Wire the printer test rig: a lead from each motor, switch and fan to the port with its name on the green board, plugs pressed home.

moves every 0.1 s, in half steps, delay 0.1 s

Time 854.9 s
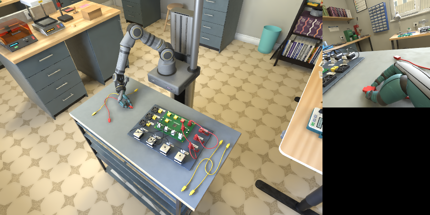C547 R439724461571553453445500417002t513529605i513551605m505537559e453641540

R481446505
R478450505m500500498
R484462505
R490478503
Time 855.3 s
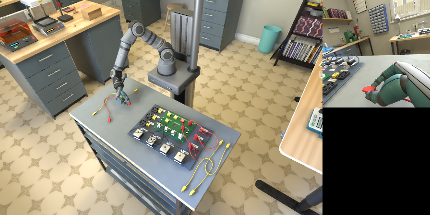C547 R436715462570553453445500417003t513528605i513551605m505537556e458636542

R496492501
hold
hold
hold
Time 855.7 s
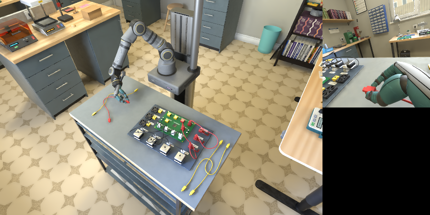C547 R436714462571553453445500417003t513528605i513551605m505537555e458636542

hold
hold
R500500500
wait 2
R490484503503500500500t501509497i501492497m500500499
R477466506t501510497i501491497m500500498
R459438510506502501500
R449416513507504499500
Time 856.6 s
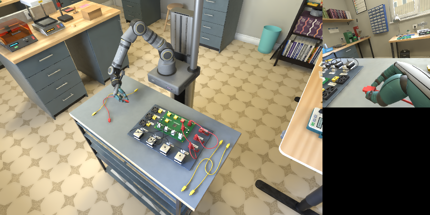C547 R434711463570554454445501417003t514528604i513551605m505537555e459635542

R446396513507504499500
R452386511507504499500t501511497i502490497m500501499
R471382503506504498500t501513496i502488496
R491378495507504499500t501515495i502486495
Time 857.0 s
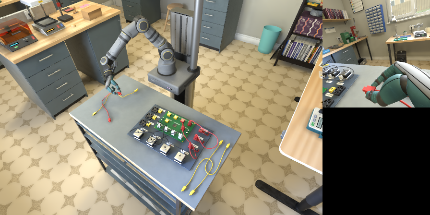C547 R425695465569555454443504418003t514529604i513551605m505537553e465631543

R511378486507504499500t502516494i503484494
R525376480507504499500t502518493i503482493
R531378475506504498500t502520492i504480492
R534378475506504498500
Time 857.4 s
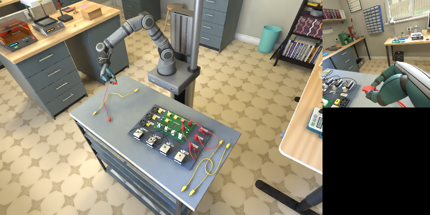C547 R425673463568557455440508420002t514530604i514551605m505538553e473626543

R532378476506504498500
R532376476506502498500
R531376478506502498500
R529378479506502498500
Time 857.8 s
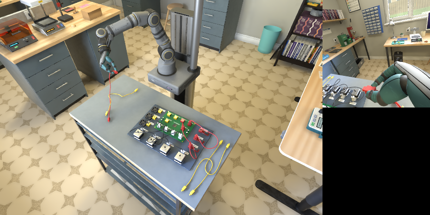C547 R432652459568559456439512422002t514529604i513550605m505538553e481623543

R523386497507504499500
R514398517507504499500
R499414552507504496500
R486428581507504496500
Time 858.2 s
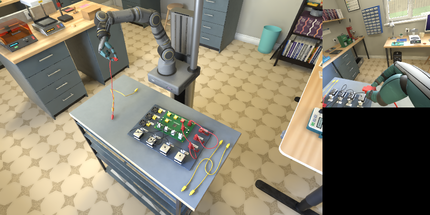C547 R436629459567561457437516424002t514529604i513550605m505538553e481623542

R477440601506504498500
R474446604506502498500
R478456587
R483468565504500499500
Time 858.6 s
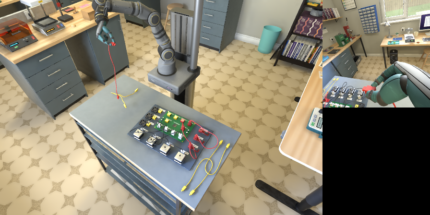C547 R433618476567561458435520426002t514529604i513550605m505538553e480623545

R491484536
Rt502517494i503483494
Rt501511496i502489496
Rt501508497i501491497
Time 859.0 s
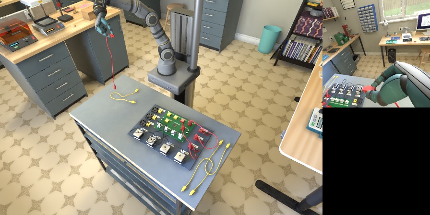C547 R431615482567562459435521427002t514529604i513551605m505538553e478623545

hold
hold
hold
hold
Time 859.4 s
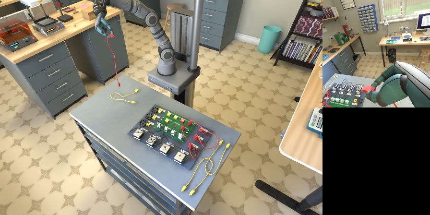C547 R431615482567562459435521427003t514529604i513551605m505538553e478623545

hold
hold
hold
hold
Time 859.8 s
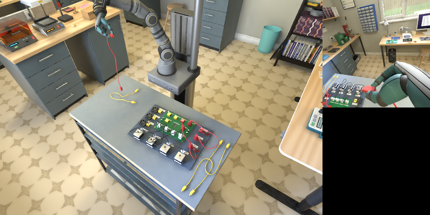C547 R431615482567562459436521427003t514529604i513551605m505538553e478623545

hold
hold
hold
hold
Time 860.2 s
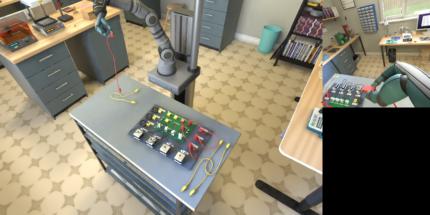C547 R431615482567562459436521427003t514529604i513551605m505538553e478623545

hold
hold
hold
hold
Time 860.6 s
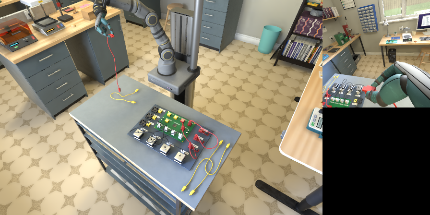C547 R431615482567562459436521427003t514529604i513551605m505538553e478623545

hold
hold
hold
hold
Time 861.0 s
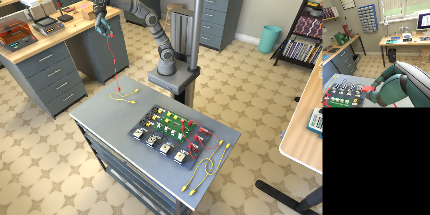C547 R431615482567562459436521427003t514529604i513551605m505538553e478623545

hold
hold
hold
hold
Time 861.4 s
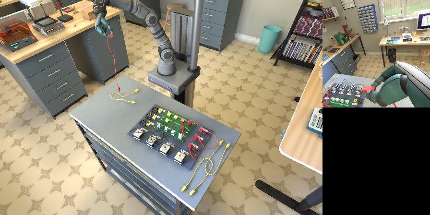C547 R431615482567562459436521427003t514529604i513551605m505538553e478623545

hold
hold
hold
hold
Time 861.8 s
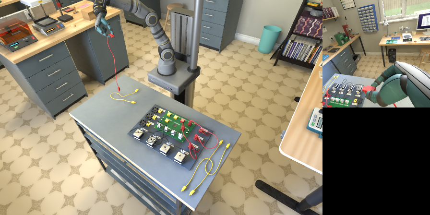C547 R431615482567562459436521427003t514529604i513551605m505538553e478623545

hold
hold
hold
hold
R512502498
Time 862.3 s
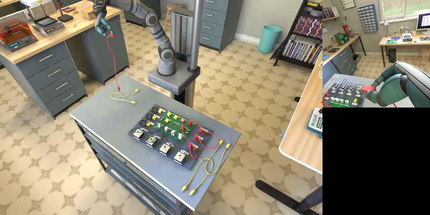C547 R431615482567562459436521427003t514529604i513551605m505538553e478623545

R527504496
R553506493
R572508487
R587510486
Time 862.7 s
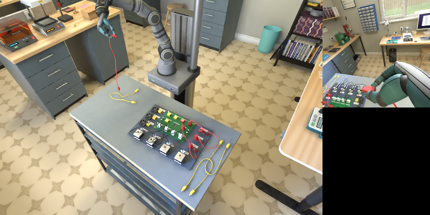C547 R436616481567562459436521427003t514529604i513551605m505538553e484622546

R591512485t500511497i502488496
R592512487t500513496i502486495
R591514485t501515495i503484494
R588516485t501517494i503483493
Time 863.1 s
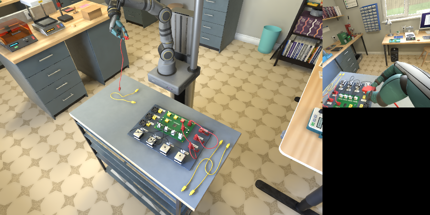C547 R452618479567562459435521427003t514529604i513550605m505538553e500619549

R581520485t502519493i504481492
R567532487t502520492
R550548488e556512509
R534564488t501514496i502486495e548512505
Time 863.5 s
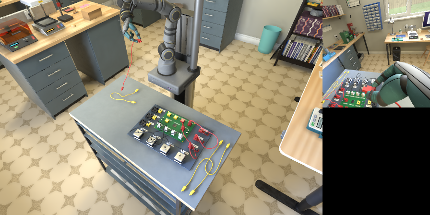C547 R468623476567562459435521427002t513529604i513550605m505538553e516621553

R527574486t501508498i502491497
R525582483t501511497i502489496
R522590479t501513495i502487495
R522594477t501516494i502485494
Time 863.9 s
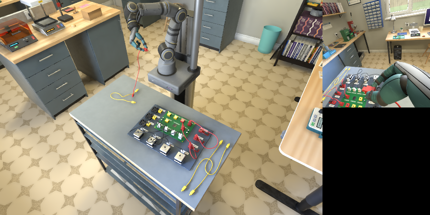C547 R473634474567562459436521427003t513528605i513550605m505538553e521623554

R521592478t502518493i503483493
R519576482t502519493i503481492
R513556487t502520492
R505530493i501480491
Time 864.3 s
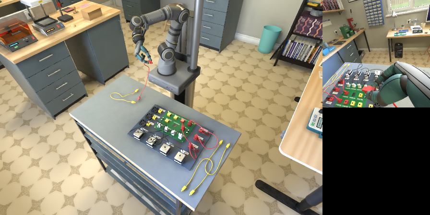C547 R477650470567562459436522427003t514529604i516550605m505538553e525624556

Rt505513496i492487494
Rt509506499i491492497
Ri497491497
Ri501492497
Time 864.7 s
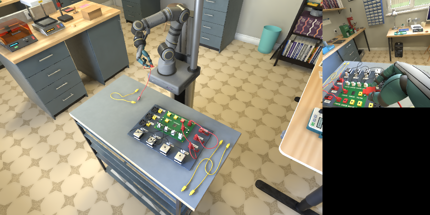C547 R478654469567562459435521427003t512528605i513550605m505538553e525624556

Ri501492497
hold
Rt499510497
hold
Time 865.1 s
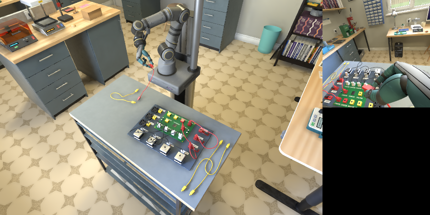C547 R478654469567562459435521427003t517529605i513551605m505538553e525624556

R496498498
hold
hold
hold
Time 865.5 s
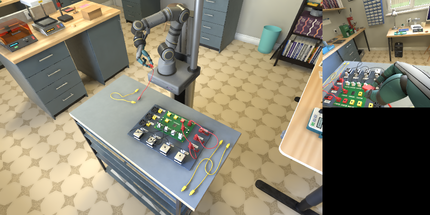C547 R478654469567562459435521427003t516529605i513551605m505538553e525624556

R503506495501494502500
R507514489503486503500
R515526480504474507500
R520536474504466512500t499509497i502490497
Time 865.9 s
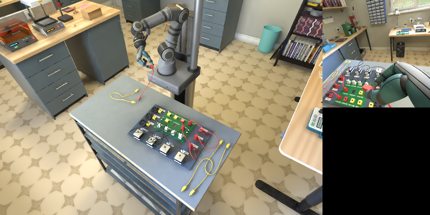C547 R479656468569564465441521422003t516529605i513551605m505538553e522623555

R526542469504460517500
R527542467504458517500
R527542467502458519500
R526542469502460519500
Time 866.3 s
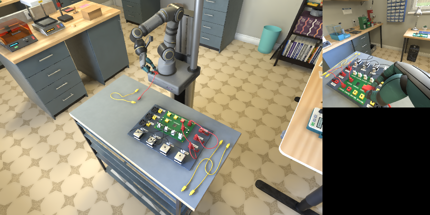C547 R484663463568571482457518412003t515529605i514551605m505538553e516621553

R529542469502460522500
R529540469502460522500
R529540469501460523500
R526540471499460524500
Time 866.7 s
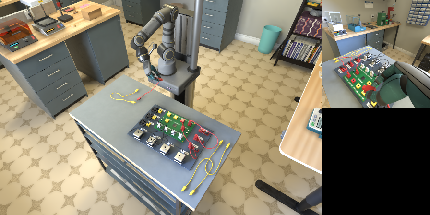C547 R489672458560580501481515403003t515528605i514551605m505538553e505620549

R527540473497462525500
R527538473496462527500
R530536473495462525500
R530532473493462526500
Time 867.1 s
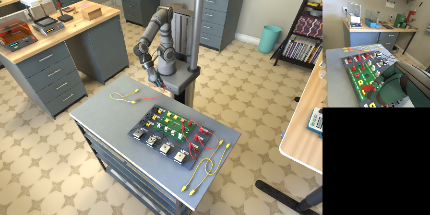C547 R494679453545589512503512401003t515528605i514551605m505538553e499620544

R530528473493464526500t499509497
R530524470490466529500
R532520469490466529500
R534518469488466530500t500510497
